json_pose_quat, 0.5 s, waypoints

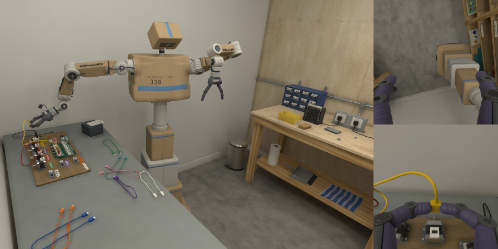R -15 -858 160, 18 -88 -45, -97 -23 5, 10, tips 0 -14 129, 0 13 130. L 314 262 377, 0 0 -100, 0 -100 0, 126, tips 0 75 146, 0 -74 147. Base. Camera 1660 -509 814, -85 37 -38, 38 92 6
{"right": {"position": [-0.015, -0.858, 0.160], "rotation": [0.344, 0.676, -0.516, 0.398], "gripper": 0.010, "thumb": [0.000, -0.014, 0.129], "index": [0.000, 0.013, 0.130]}, "left": {"position": [0.314, 0.262, 0.377], "rotation": [0.001, 1.000, 0.001, -0.001], "gripper": 0.126, "thumb": [0.000, 0.075, 0.146], "index": [0.000, -0.074, 0.147]}, "base": [0.000, 0.000, 0.000]}

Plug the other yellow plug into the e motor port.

{"right": {"position": [-0.025, -0.851, 0.104], "rotation": [0.334, 0.664, -0.515, 0.427], "gripper": 0.000, "thumb": [0.000, 0.002, 0.120], "index": [0.000, -0.011, 0.113]}, "left": {"position": [0.313, 0.262, 0.377], "rotation": [0.000, 1.000, 0.001, -0.001]}, "base": [0.000, 0.000, 0.001]}
